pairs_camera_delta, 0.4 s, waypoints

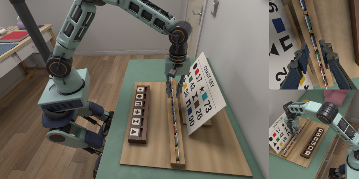R 182 16 697, 9 75 65, -99 -2 15, 28. Camera 592, -9 -75 -66

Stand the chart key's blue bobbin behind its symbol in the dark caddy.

position x=+5 y=+26 z=+23 rotation rx=+0.1 ry=+0.2 rz=-0.7
